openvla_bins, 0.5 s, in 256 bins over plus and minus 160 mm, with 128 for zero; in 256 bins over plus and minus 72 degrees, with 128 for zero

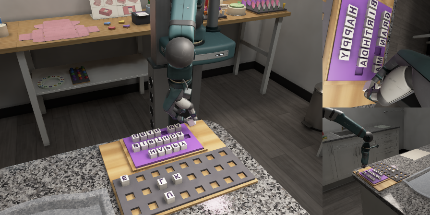R 86 34 845, 62 60 50, -76 30 58, 7, tips 15 31 124, 15 62 125, 6 44 68. Base. Camera 561, 0 -84 -54

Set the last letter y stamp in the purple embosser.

122 135 122 155 158 170 0 128 128 128 128 128 128 128 128 128 128 128 128
